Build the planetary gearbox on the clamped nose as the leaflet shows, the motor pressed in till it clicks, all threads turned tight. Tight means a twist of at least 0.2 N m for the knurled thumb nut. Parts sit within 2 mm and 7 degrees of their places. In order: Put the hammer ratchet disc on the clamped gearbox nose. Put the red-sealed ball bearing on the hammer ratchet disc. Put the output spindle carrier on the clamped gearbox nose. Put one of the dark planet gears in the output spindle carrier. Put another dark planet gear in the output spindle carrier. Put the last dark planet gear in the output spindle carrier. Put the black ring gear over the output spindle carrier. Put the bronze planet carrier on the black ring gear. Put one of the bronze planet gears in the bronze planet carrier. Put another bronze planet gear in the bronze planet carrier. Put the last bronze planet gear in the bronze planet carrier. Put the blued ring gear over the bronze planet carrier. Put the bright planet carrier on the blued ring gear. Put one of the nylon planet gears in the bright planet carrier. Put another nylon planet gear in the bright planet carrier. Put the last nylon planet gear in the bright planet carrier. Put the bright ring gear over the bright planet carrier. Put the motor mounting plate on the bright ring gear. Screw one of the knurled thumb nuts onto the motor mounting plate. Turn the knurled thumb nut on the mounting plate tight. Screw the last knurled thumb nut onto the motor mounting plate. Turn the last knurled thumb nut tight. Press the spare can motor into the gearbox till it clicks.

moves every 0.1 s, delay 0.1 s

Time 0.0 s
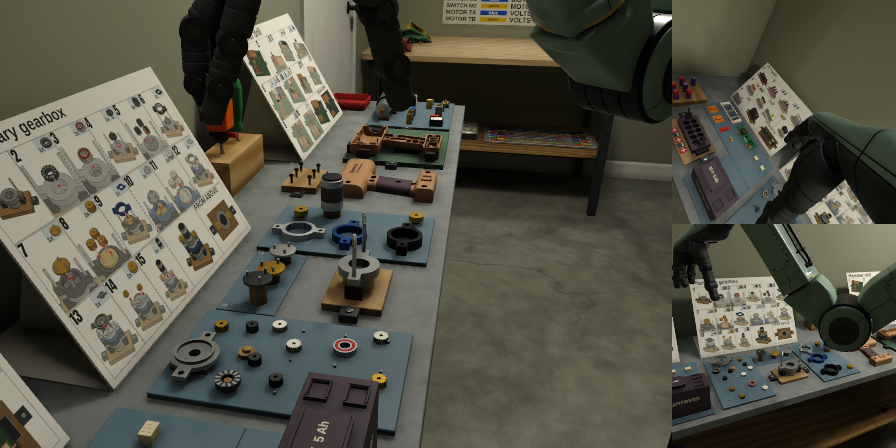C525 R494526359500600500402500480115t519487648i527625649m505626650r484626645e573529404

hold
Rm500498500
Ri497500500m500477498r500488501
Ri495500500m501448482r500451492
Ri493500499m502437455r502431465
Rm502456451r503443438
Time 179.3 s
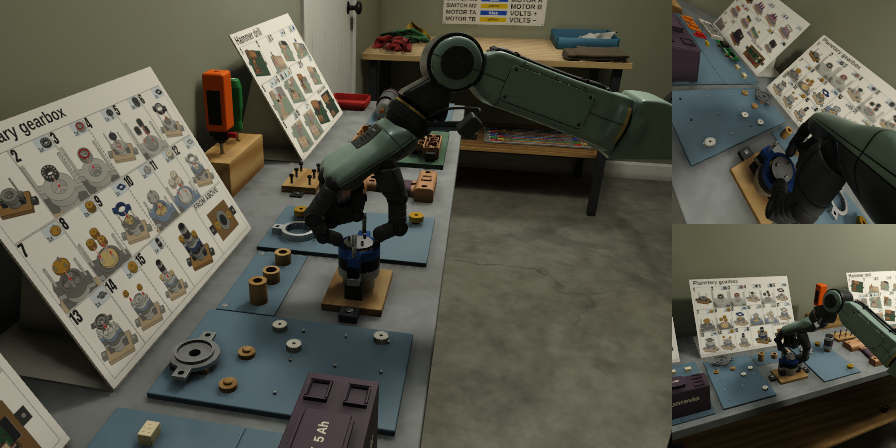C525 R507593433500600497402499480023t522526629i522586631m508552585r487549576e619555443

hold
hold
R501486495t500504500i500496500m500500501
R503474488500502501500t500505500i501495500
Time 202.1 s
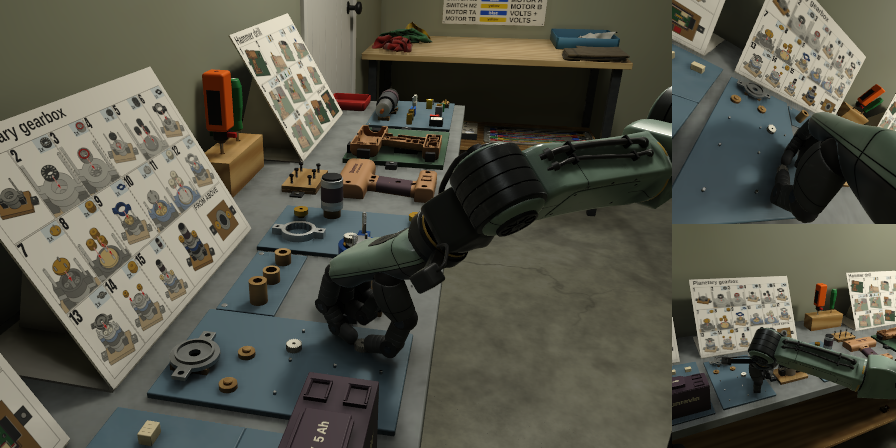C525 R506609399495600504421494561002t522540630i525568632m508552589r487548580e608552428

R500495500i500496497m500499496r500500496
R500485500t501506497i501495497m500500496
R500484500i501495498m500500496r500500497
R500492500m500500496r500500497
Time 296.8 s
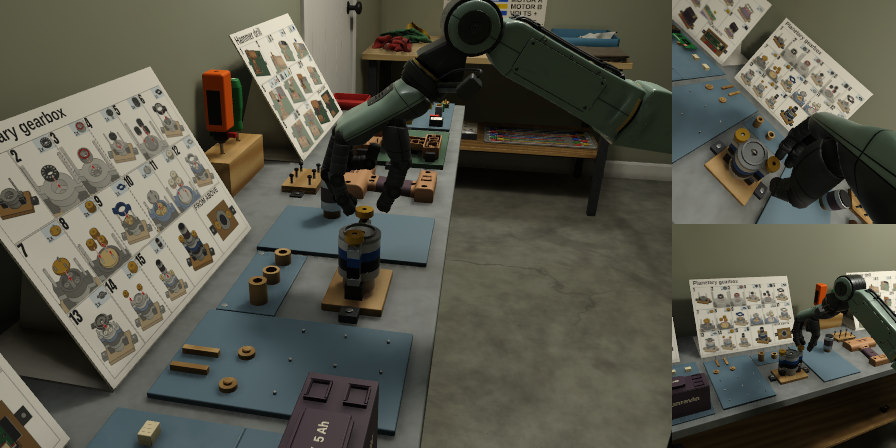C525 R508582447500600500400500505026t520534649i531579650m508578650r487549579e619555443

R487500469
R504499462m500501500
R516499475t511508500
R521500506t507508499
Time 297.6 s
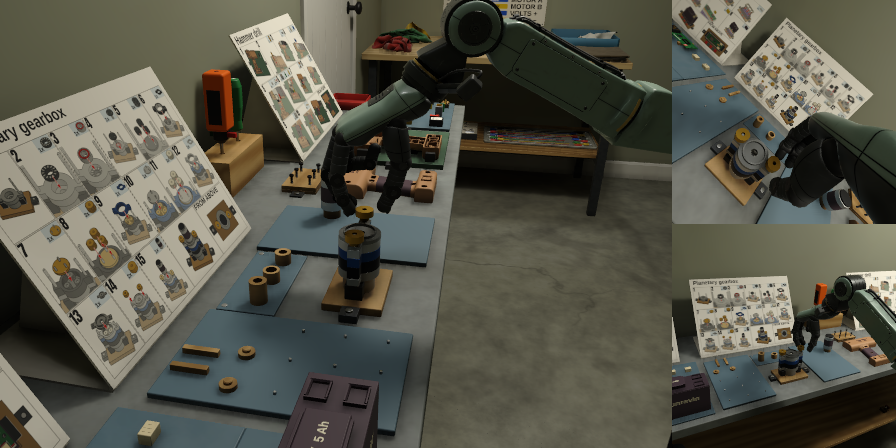C525 R510582447500600500400500505026t520534649i531580650m508579650r487549579e621555443

R487499469
R504499461
R516499475t510508500m500501500
R521500507t506508499
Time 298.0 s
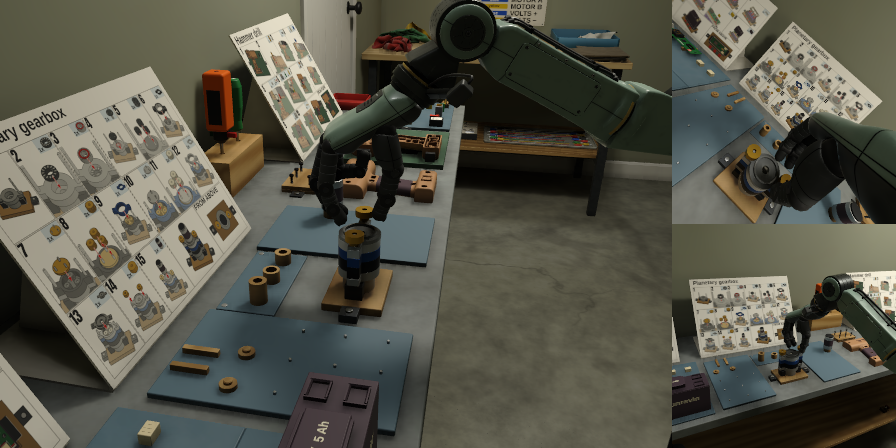C525 R509582436500600501400500505027t519532649i531579650m508578650r487549579e619555442

R513501530t501502500
R497501540t499500500
R484501524t499499500m500494498
R479500493
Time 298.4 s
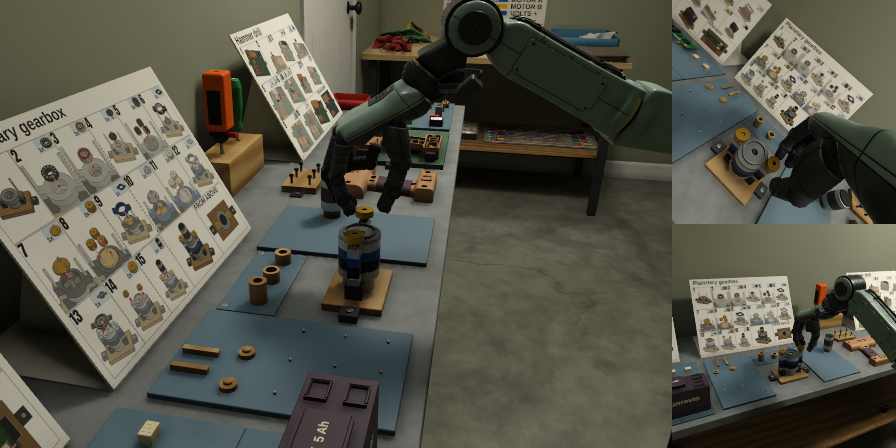C525 R508582448500600500400500505026t520534649i531579650m508579650r487549579e619555443

R487499469m500499500
R504500461
R516500475t511507500
R521500507t506508499
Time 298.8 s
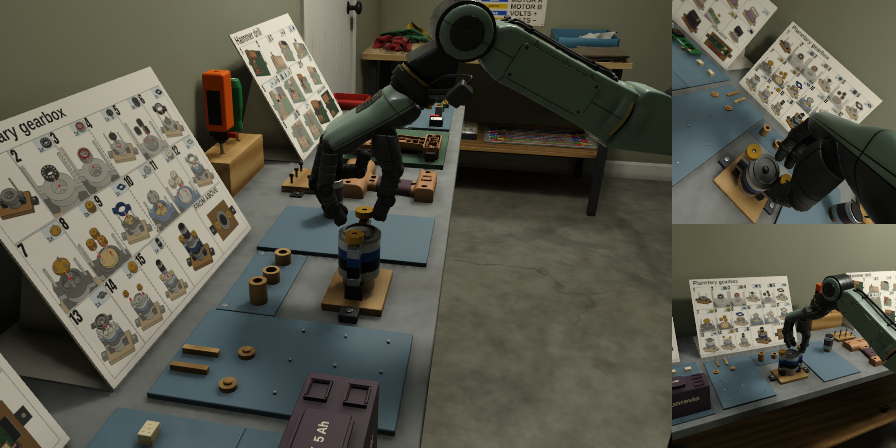C525 R509582436500600501400500505027t519532649i531579650m508578650r487549579e619555442

R513500530t501502500
R497500540t499500500
R490501532
R494501516
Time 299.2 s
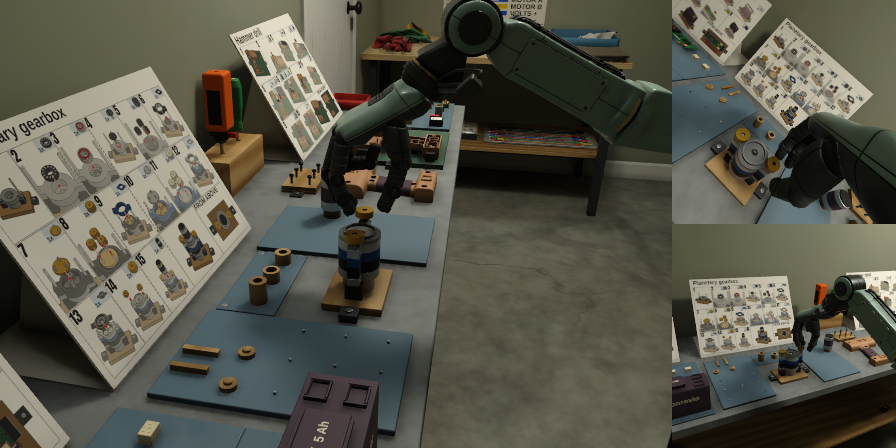C525 R509582449500600500400500505026t520534649i531579650m508579650r487549579e620555443

hold
R500499499
hold
hold
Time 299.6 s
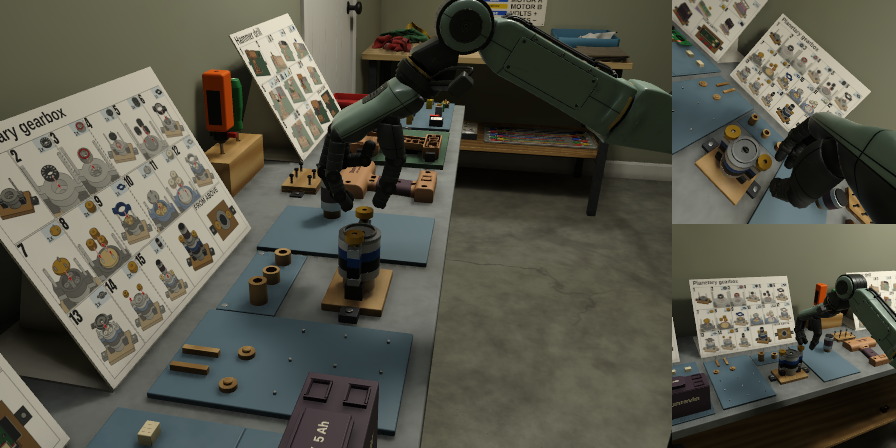C525 R509582449500600500400500505026t520534649i531579650m508578650r487549579e619555444

R490500485
R484500469
R495500462
R511500465t506504500
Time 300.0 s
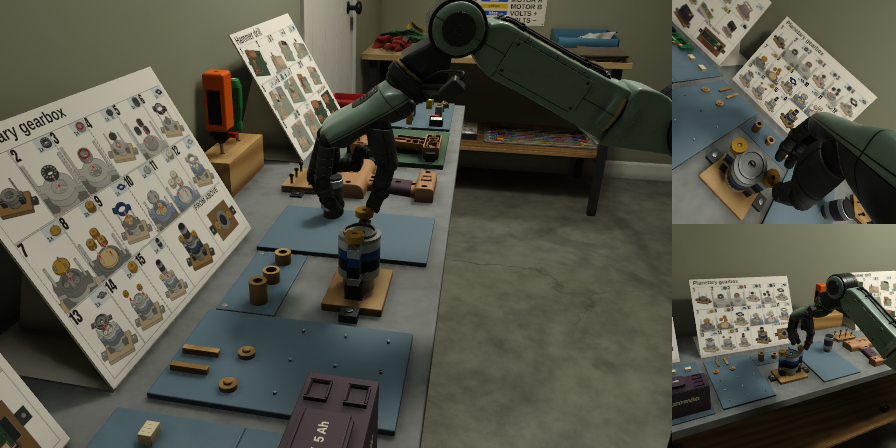C525 R506582440501600501400501505034t511525649i531579650m508578650r487549579e616555442

R518500490t511510499
R519500521t503504500
R505500537t500501500
R490501535t499499500
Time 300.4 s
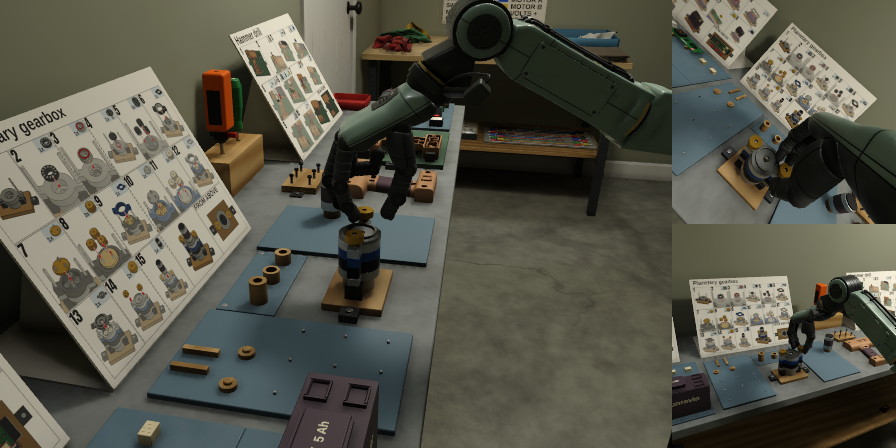C525 R511582443500600500400500504028t521534649i532582651m508581651r487549579e622556443

R481501509
R481500479
R496500464
R511499464t506504500
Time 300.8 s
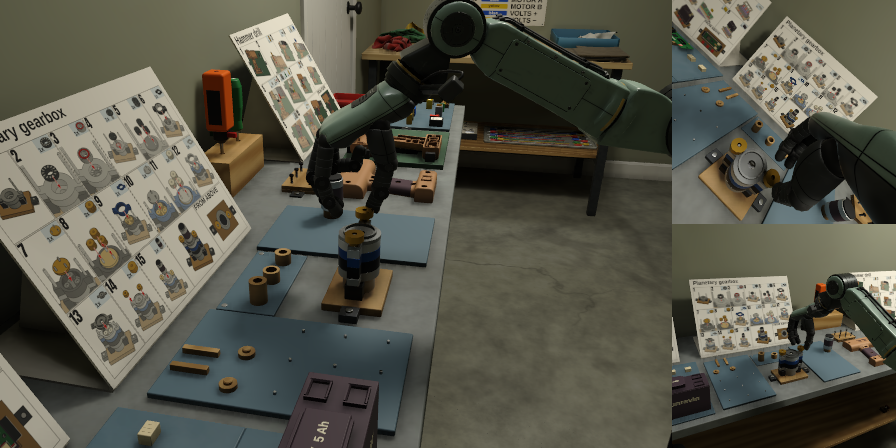C525 R506582440501600500400501505035t511525649i531579650m508578650r487549579e616555442

R518499490t510511500
R519501521t503504500
R505501536t500501500
R490501535t499499500
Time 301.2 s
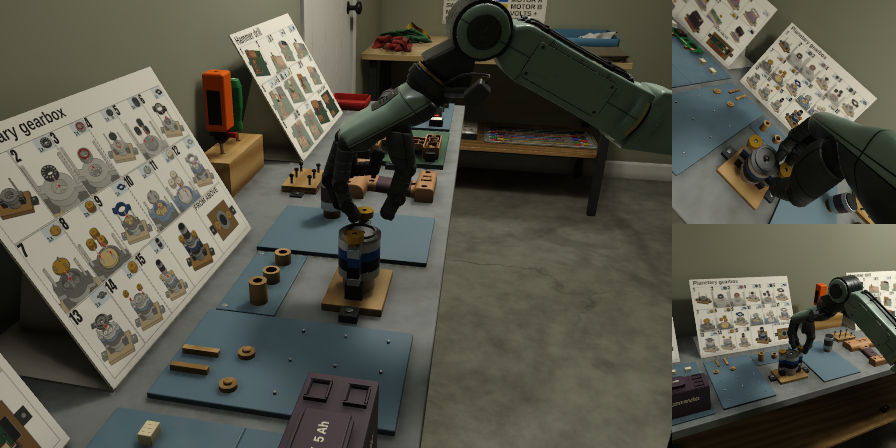C525 R511582443500600500400500504028t521535649i532582651m508581650r487549579e622556443

R481500509
R481500479
R495500463
R511499464
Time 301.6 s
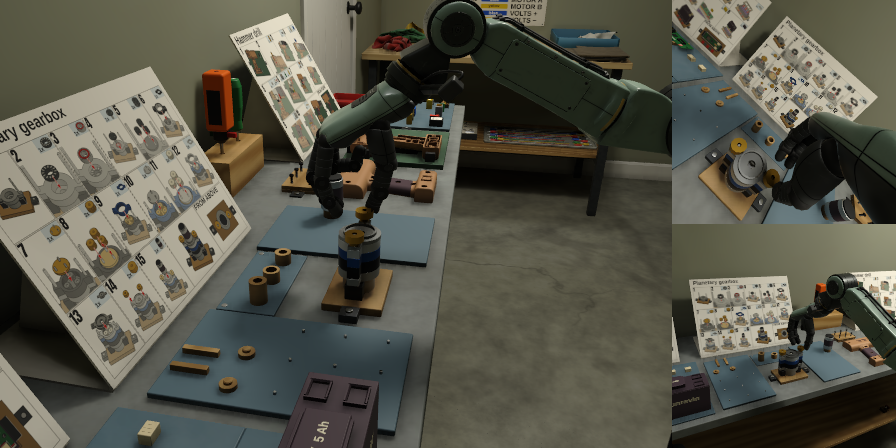C525 R506582440501600501400501505035t510525649i531579650m508578650r487549579e616555442

R519499490t511510499
R519501521t503504499
R505500536t500501500
R490501534
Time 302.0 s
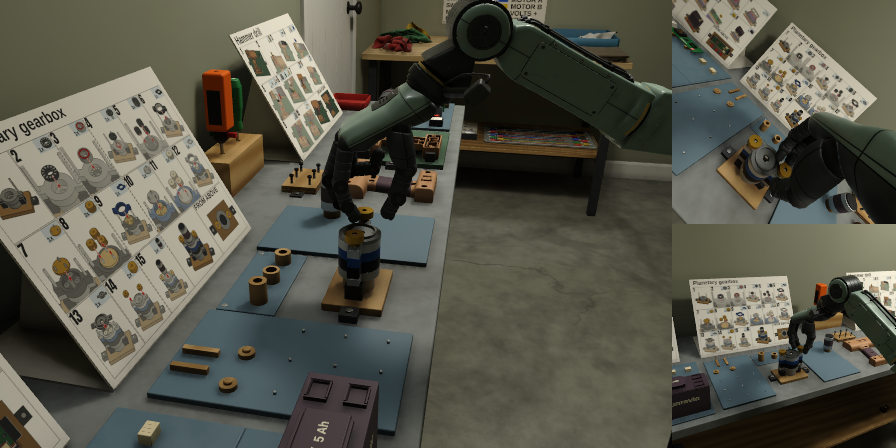C525 R511582443500600500400500504028t520534648i532582651m508581650r487549579e622556443

R481501509
R481500479
R495499463
R511499464
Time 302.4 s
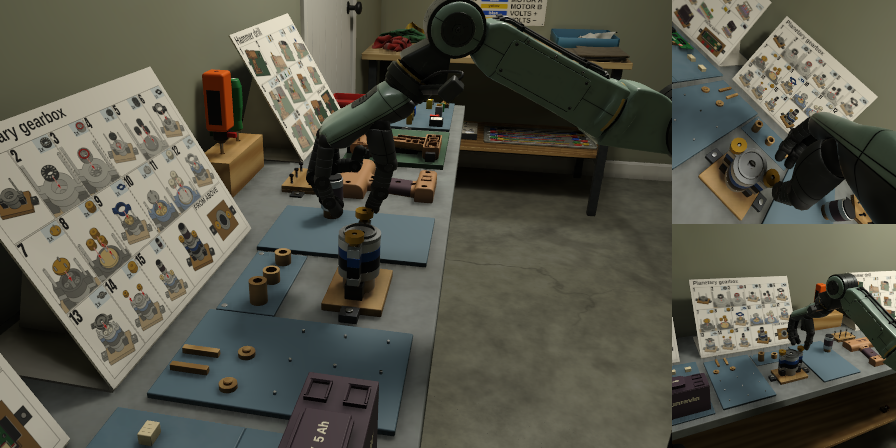C525 R505582442501600501400501505033t509527649i531579650m508578650r487549579e616555443

R519500489t512510499
R519501521t504504499
R504500536t500501500
R490501535t499499500
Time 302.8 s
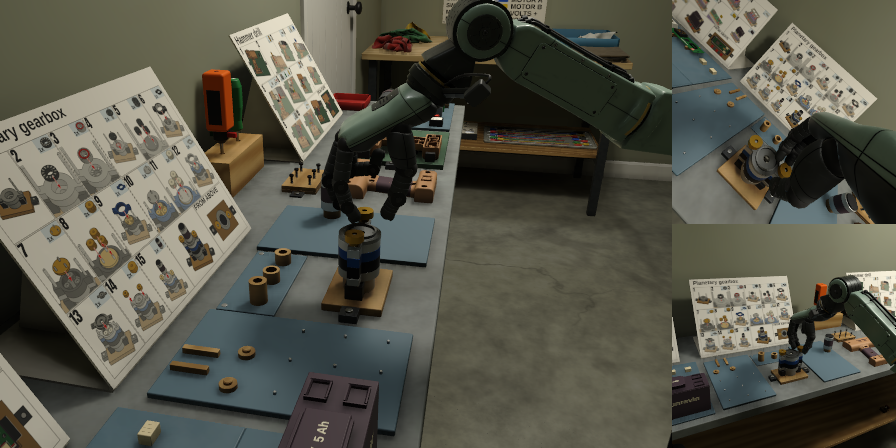C525 R511582443500600500400500504028t521534648i532582650m508581650r487549579e622556443

R482500509t499499500
R481500479
R495500464
R511500464
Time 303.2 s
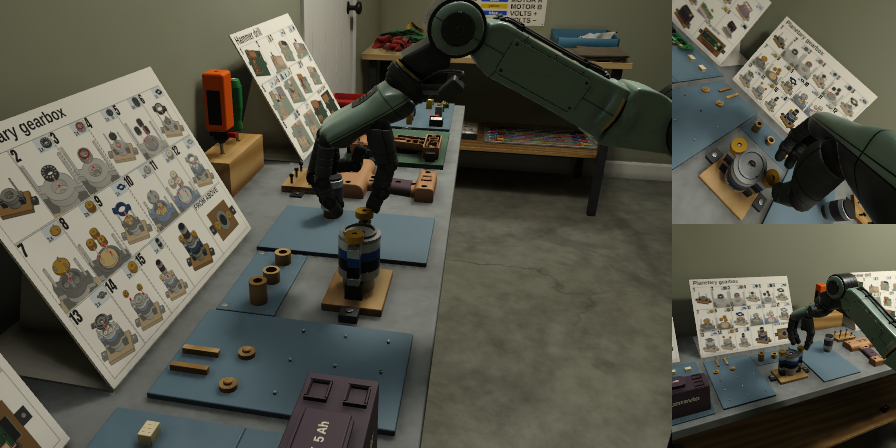C525 R506582440501600500400501505034t511525649i531579650m508578650r487549579e616555442

R518500490t510510500
R519500521t503504500
R505500536t500501500
R490501535
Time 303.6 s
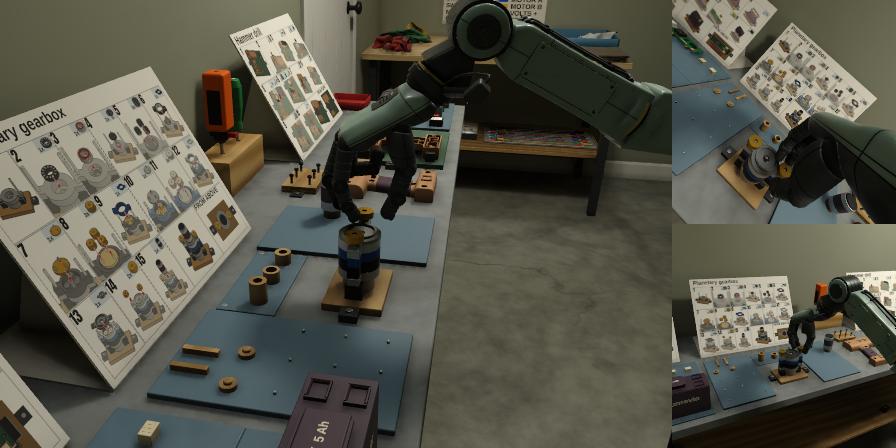C525 R511582443500600500400500504028t521534649i532582651m508581650r487549579e622556443

R481501509t499499500
R481500479
R495499463
R511499464t506504500
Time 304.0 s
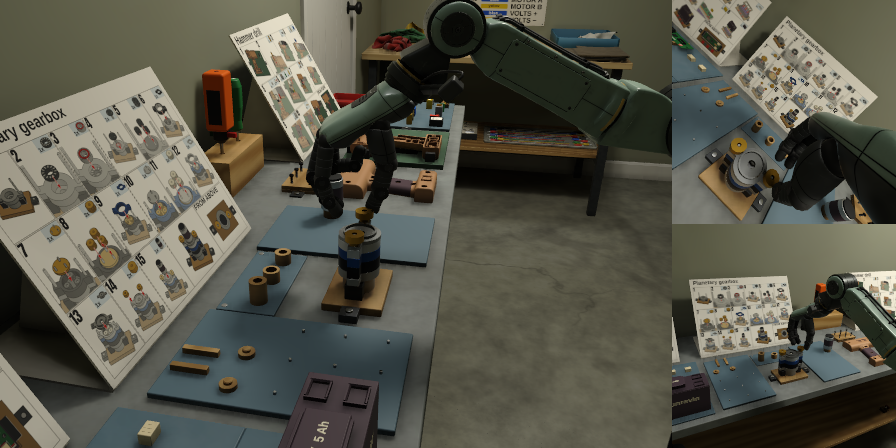C525 R506582440501600501400501505035t510525649i531579650m508578650r487549579e616555442

R519500489t511510500
R519501521t503504500
R505500536t500501500
R492501538
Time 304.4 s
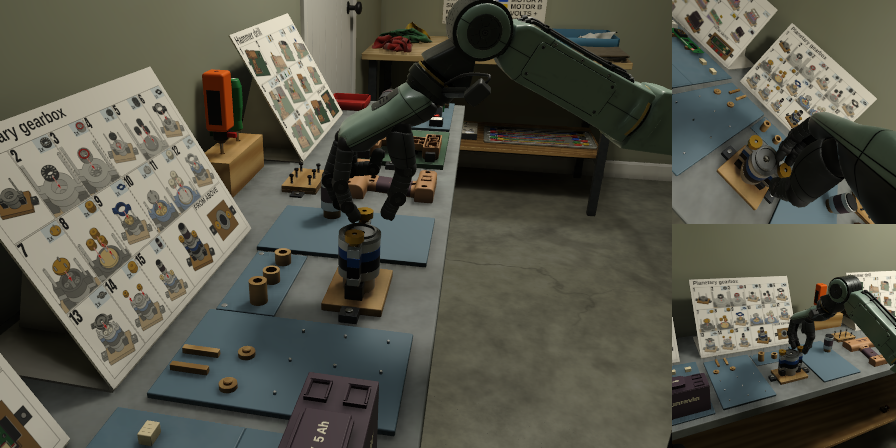C525 R511582443500600500400500504028t520534649i532582651m508581650r487549579e622556443

R491501524
R496500508
hold
hold
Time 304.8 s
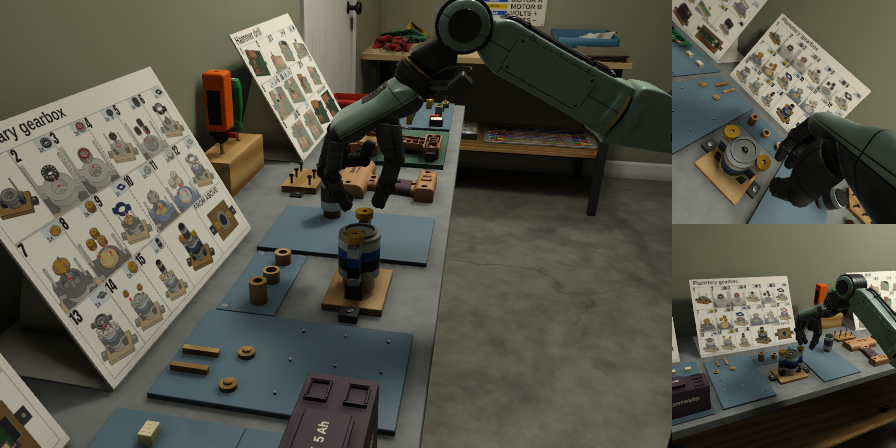C525 R509582450500600500400500505025t520534649i531579650m508578650r487549579e619555444

R491500485
R484500470
R494500463
R510500465
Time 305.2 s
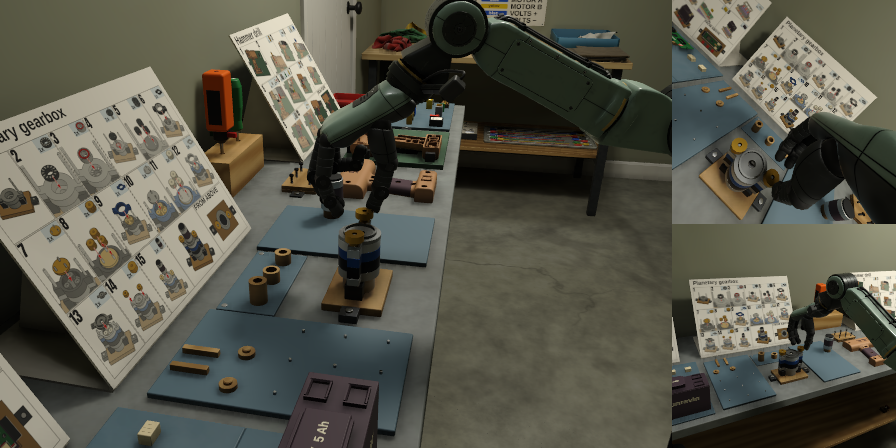C525 R505582442501600501400501505032t511527649i531579650m508578650r487549579e616555443

R519501489t511509499
R519501520t503504499
R505500536t500501500
R491501536t499499500
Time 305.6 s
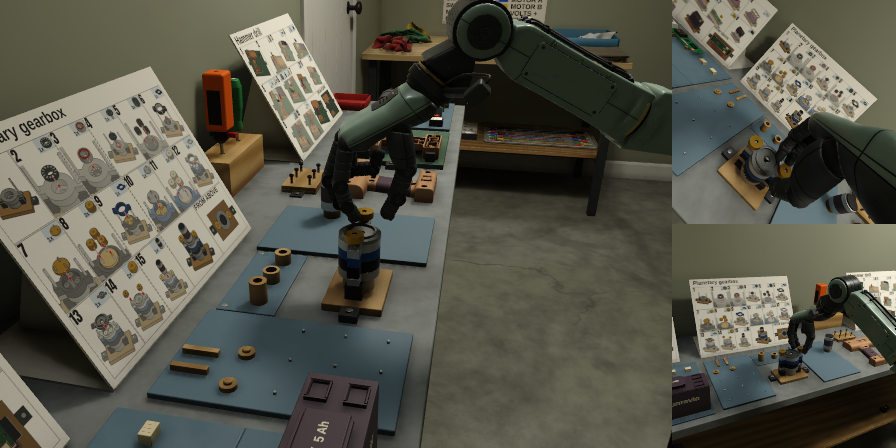C525 R511582443499600500400499504028t520534648i532582650m509581650r487549579e622556443

R481501510
R481501479
R495500463
R511499464
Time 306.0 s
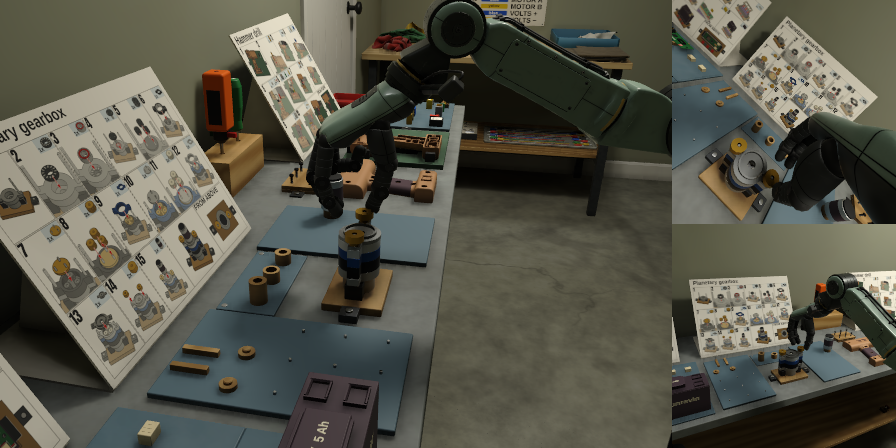C525 R506582440501600501400501505034t510525649i531579650m508578650r487549579e616555442

R519500490t511510500
R519501521t503504500
R505500537t500501500
R490502536
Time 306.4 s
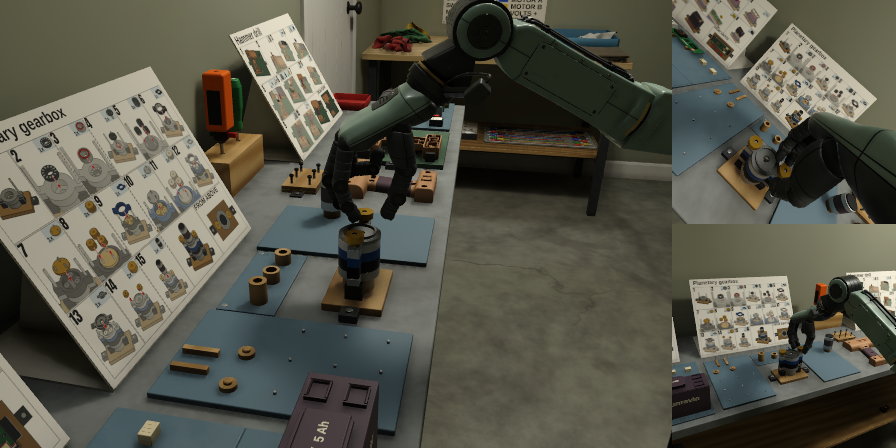C525 R511582443499600500400499504028t520534649i532582650m508581650r487549579e622556443

R481502509t499499500
R481500479
R495499464
R511499464
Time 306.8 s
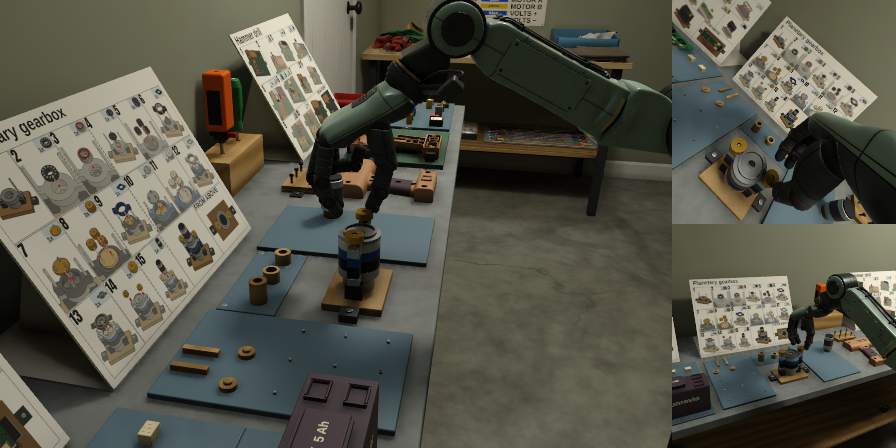C525 R506582440501600501400501505033t508526648i531579650m508578650r487549579e616555442

R519501488t513509500
R519501520t504504500
R505500536t501501500
R492502538t499500500
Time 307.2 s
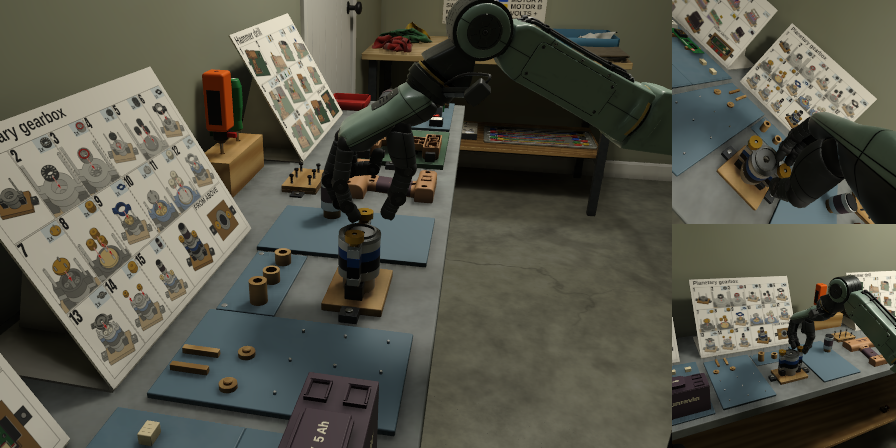C525 R511582443499600500400499504028t520534649i532581650m508581650r487549579e622556443

R491501525
R496500508
hold
Rt500499500
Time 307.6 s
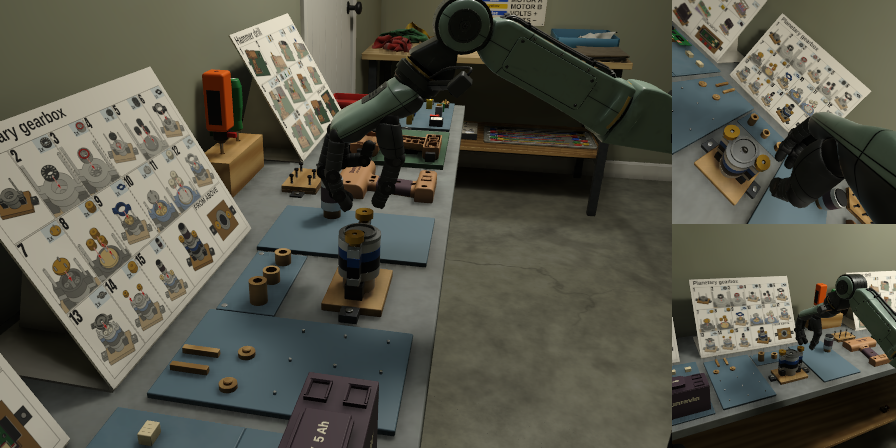C525 R509582449500600500400500505025t520534649i531579650m508578650r487549579e619555444

R499499498
R490500486
R484500471
R495500463
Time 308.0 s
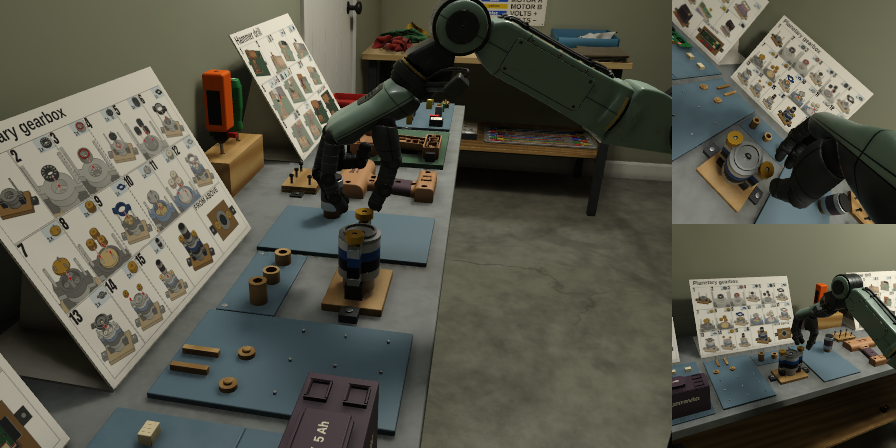C525 R505582444500600501400500505030t514530649i531579650m508578650r487549579e616555443

R511500465t506504500
R520502490t512509500
R519501520t503504500
R505500536t500501500
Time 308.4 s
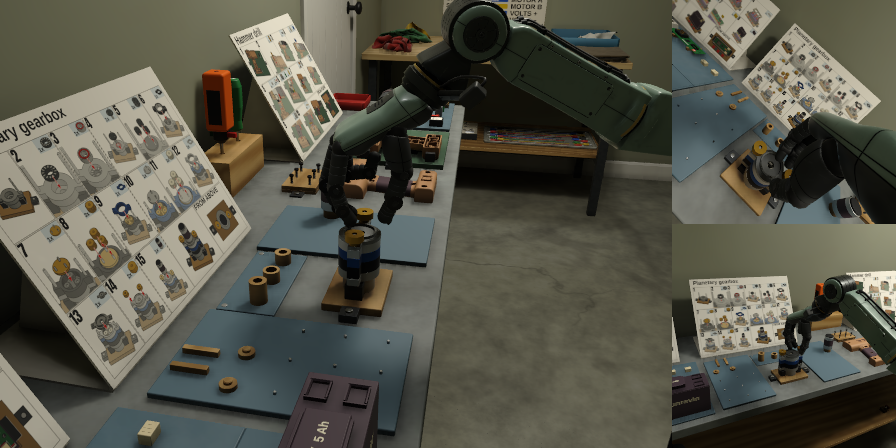C525 R511582437500600501400500504027t521534649i531579650m509581650r487549579e620555442

R491502536
R481502510t499499500
R480501479
R495500463
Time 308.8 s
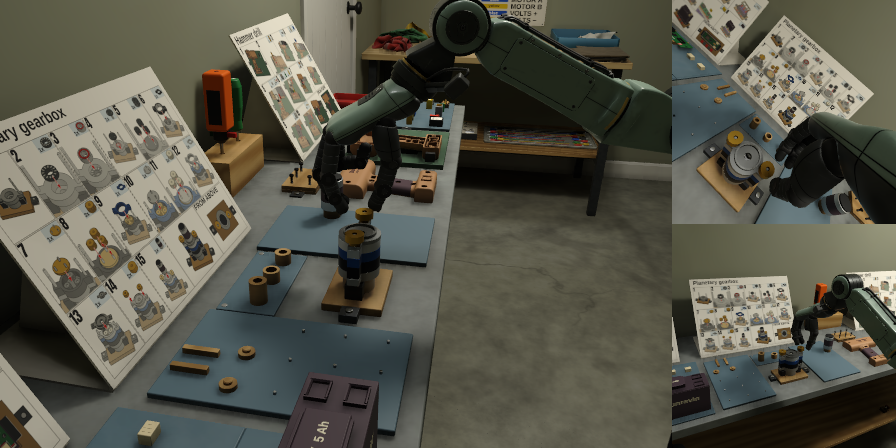C525 R506582446500600500400500505027t518533649i531579650m508578650r487549579e618555443

R512499464t507504500
R520501489t514509500
R518501520t504504499
R504500536t500501500
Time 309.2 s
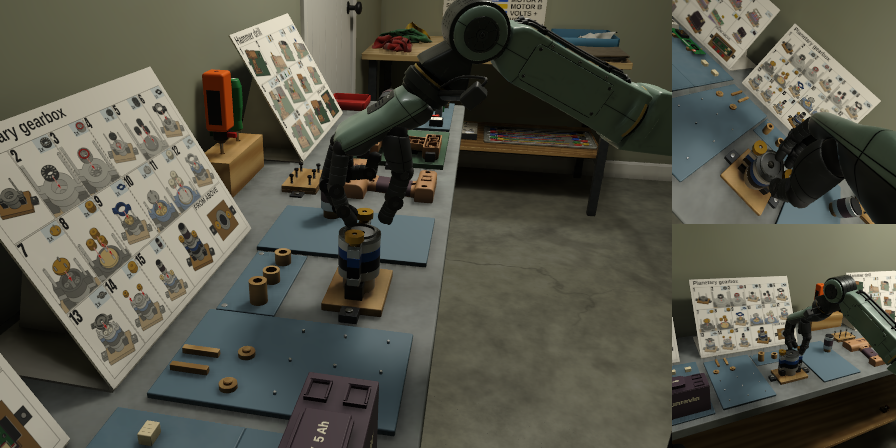C525 R511582439499600501400499504028t521534649i531579650m509584651r487549579e622556442

R492502536
R492501509t499499500
R498500481500500500500
R502501479500498500500
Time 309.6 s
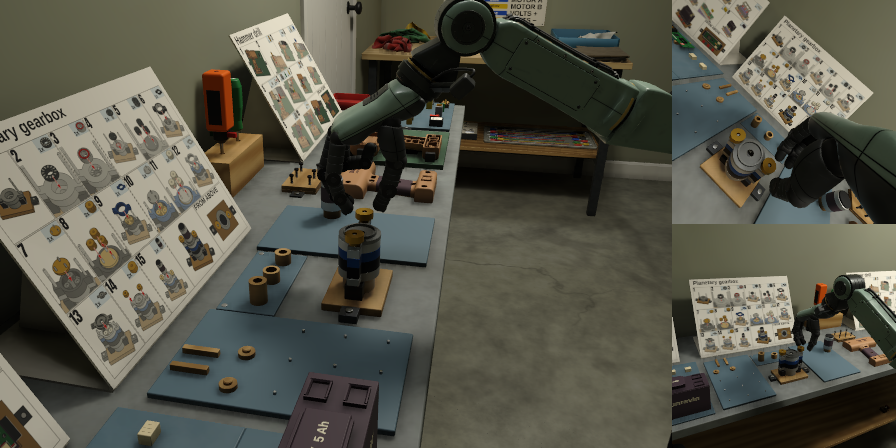C525 R509582445500600500400500505026t520534649i531579650m508578650r487549579e620555443

R502503492500497500500
R500503500500498500500
hold
hold
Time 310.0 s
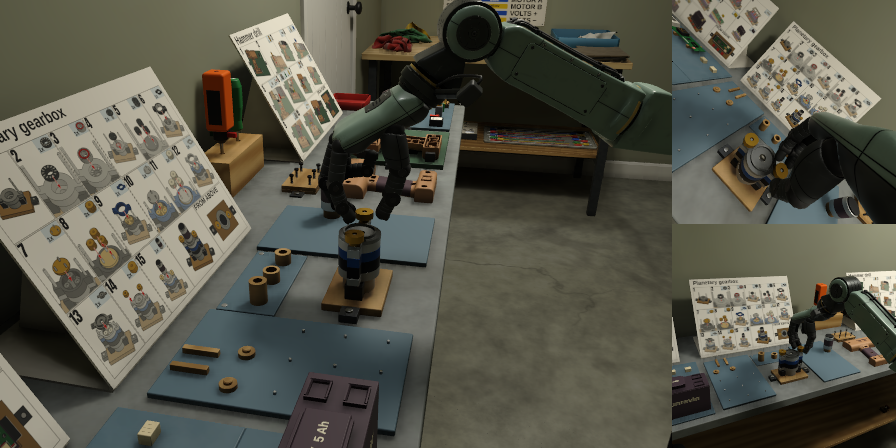C525 R509583442500600500400500502026t520533649i531579650m508578650r487549579e620555443

hold
hold
hold
Rt500503500i500497500m500496500
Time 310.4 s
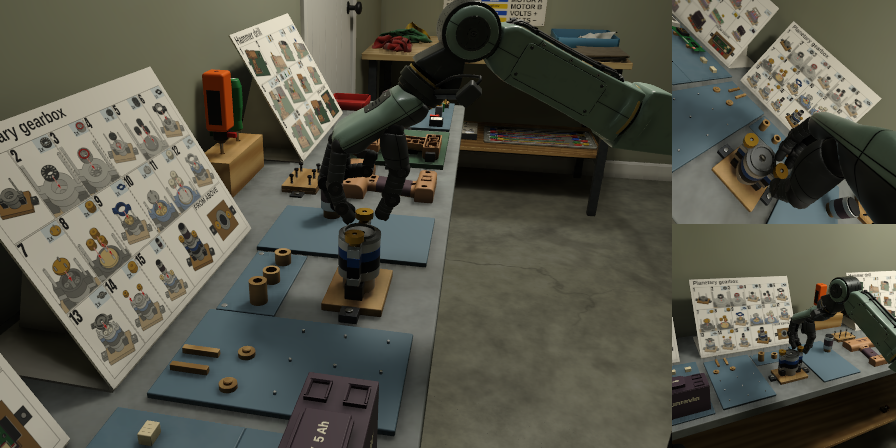C525 R509583441500600500400500502026t520533649i531579650m508578650r487549579e620555443

Rt500504500i500495500m500495500
Rt500504500i500495500m500495500
Rt500499500i500495500m500495500
Ri500495500m500499500
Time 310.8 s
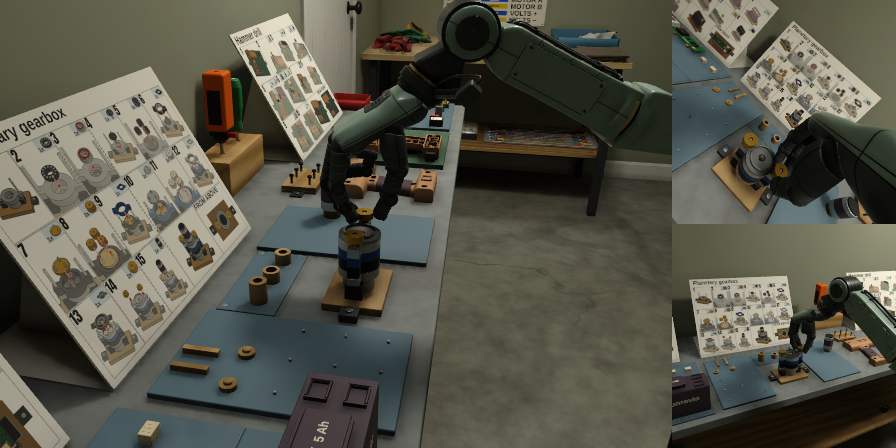C525 R509583442500600500400500502019t520536649i531574650m508574650r487549579e620555443

Ri500494500
Rt500507499i499496499m500496498
Rt501519495i498492496m499490496r500500497
Rt503529490i497486494m499486494
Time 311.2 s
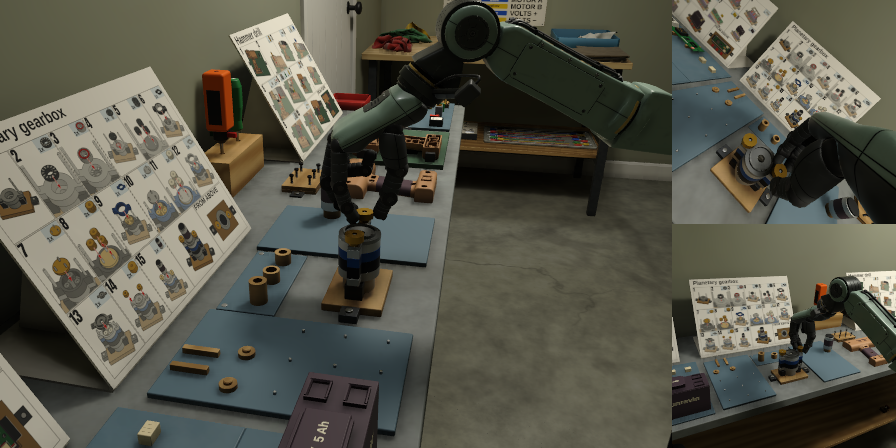C525 R509583442500600500400500502016t520537649i531572650m508572650r487549578e620555443

Rm499486494r500500496
R501500500500506500500t503529489i497484494m499485493r500500497
R500500499500518500500r500500497
R500500499500526500500t502528489r500500497
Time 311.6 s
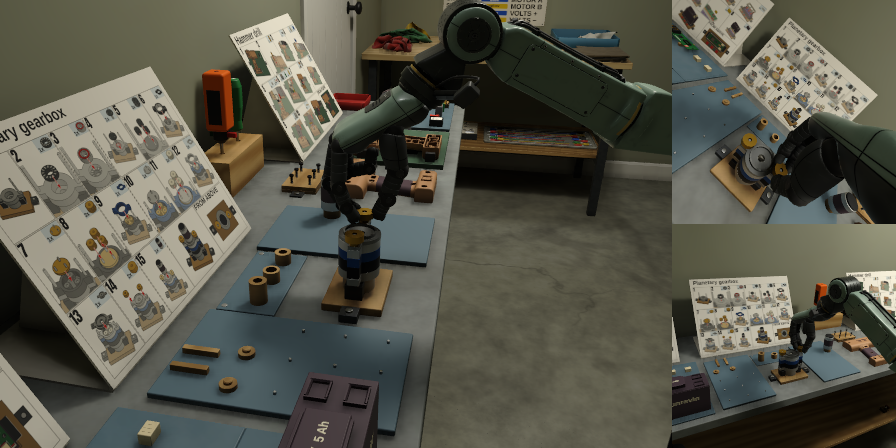C525 R509584442500600500400500509013t520539648i531572650m507570649r487549574e621555443

R500499499500528500500m500487494r500501497
R500499500500528500500
R500500500500528500500t506521493i498489496m500489495r500501497
R500499500500529499500t507518494i498491496m500490495r500501497
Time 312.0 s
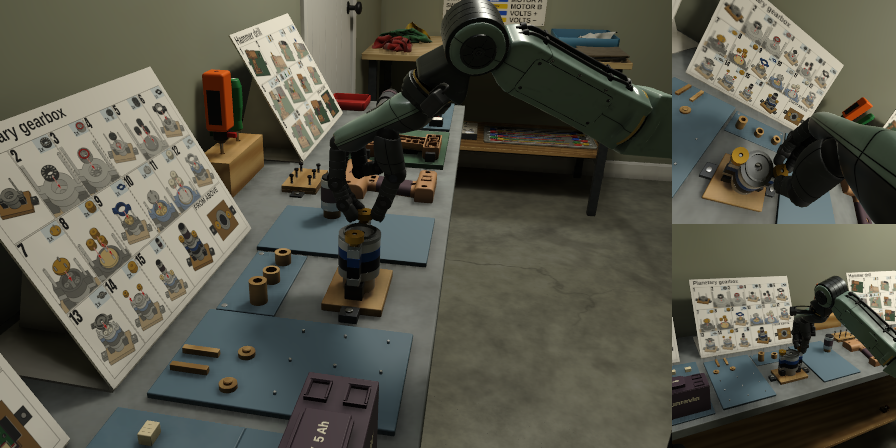C525 R509584441499600500416500554012t515539648i531570649m508571650r487550570e618555440

R500499500500529499500
R500499500501522500500t508518494m500489495r500501498
R501499500501510500500t509522493i498489497m499487495r500501499
R501499500500503499500t509525491i498488496m499485493
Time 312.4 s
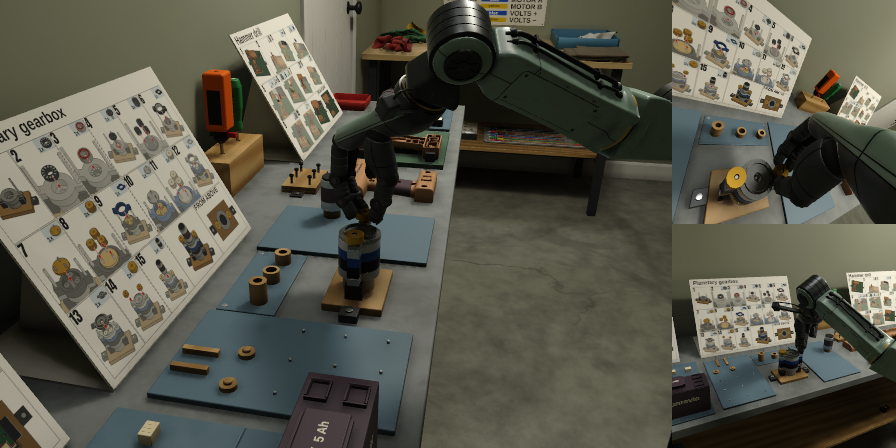C525 R509584441499600500436499577013t516539647i531570649m508572650r487551567e612554438

Rt510528490i497487495m499484493
hold
Rt505514496i498493498m499492497
Rt500500499i501500500m499500500
Rt500499500i500501500m500501500
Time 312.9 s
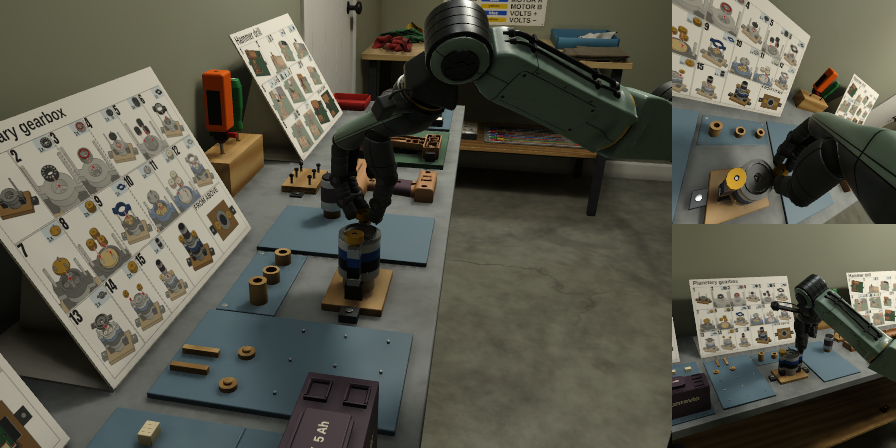C525 R509583441500600500437500577013t516539648i531570649m508572650r487551567e611554438

Ri500501500
Rt501500500i499501500m501501500
Rt501499500i500501500
Rt501495500i500505500m500505500r500500501
Rt502495500i499507499m500506499r500498506
Rt502497501i499507500r500499506
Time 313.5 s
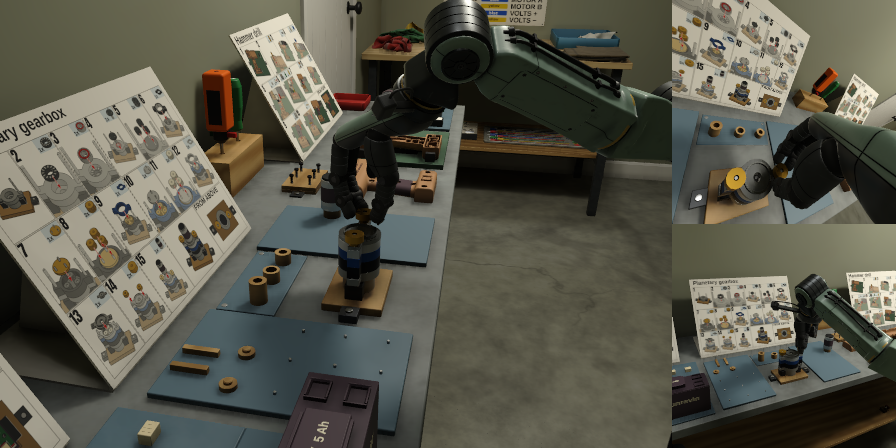C525 R509583441500600500437500578020t516535648i532574650m508576650r487551568e611554438

Rt502500501i499503500m500501500r500499507
R500500500500491500500t502501501r500499506
R500500500500476500500r500499505
R501500501500467500500i500499500r500499503
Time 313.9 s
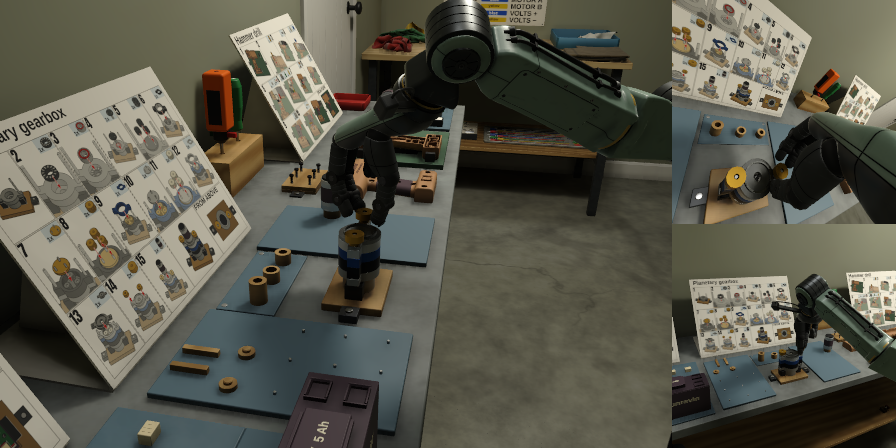C525 R509583441501600500429500570028t519533649i531580650m508579650r487549577e614555439

R500500501499465501500
R500500500499467501500
R500500500500469501500
R499499498500473501500
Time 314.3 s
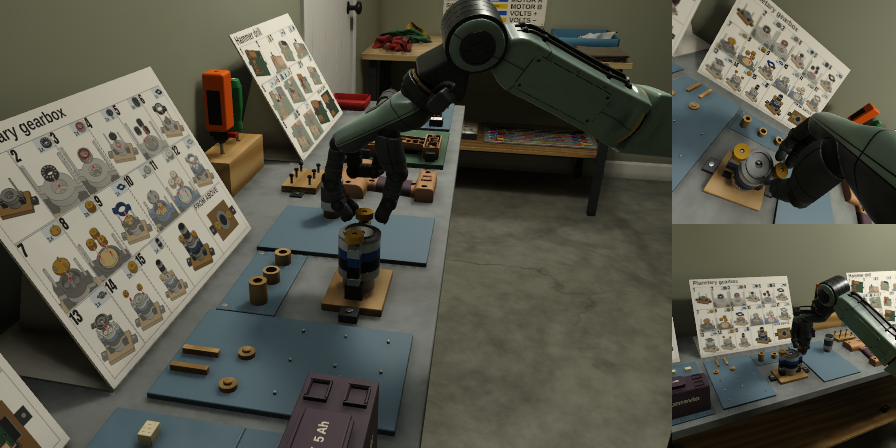C525 R509583441501600500404500527027t519533649i531579650m508579650r487548579e620555442

R500500497499479500500
R500500498499489500500
hold
hold
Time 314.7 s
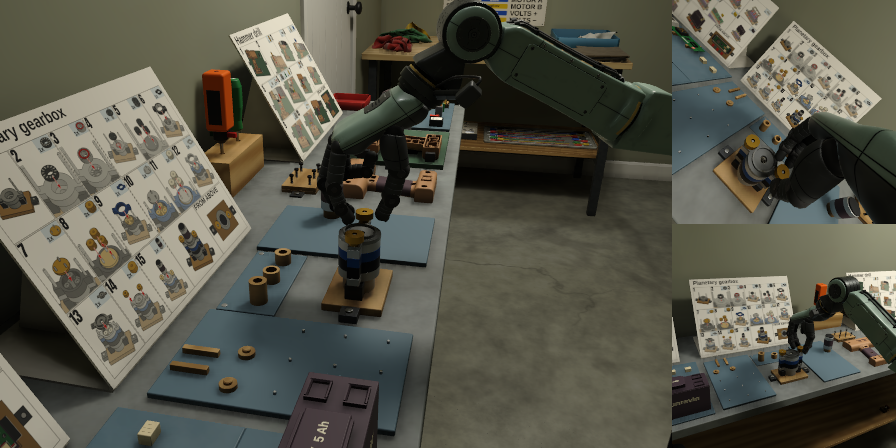C525 R509583441500600500400500502027t519533649i531579650m508579650r487548579e620555443

R501500499500500500500t500502500i500501500m500499500
Rt500505500m500495500
R500500500t500505500
Rt500505500m500495500
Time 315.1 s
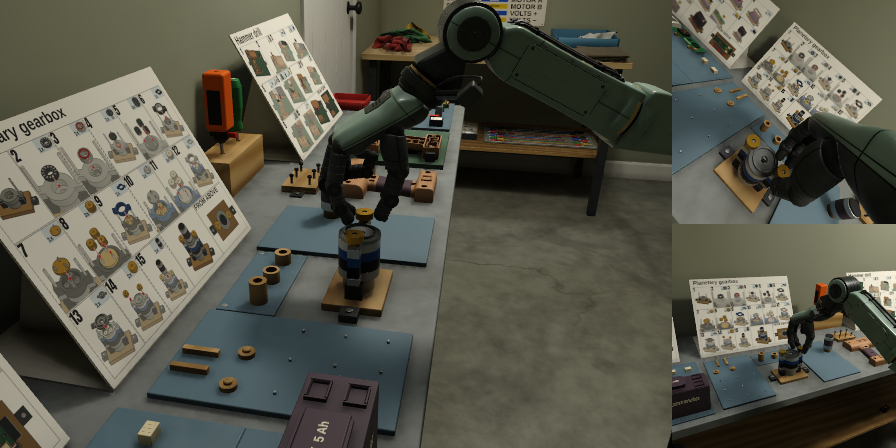C525 R509583440500600500400500502023t519536649i531580650m508576650r487548579e620555443

Rt501505499i500498500m500497499
Rt502520494i499491498m499491496r500500498
Rt504533486i498484495m499484492r500500496
Rt504537483i498482494m499482491
Rt503537484i498482494r500500496
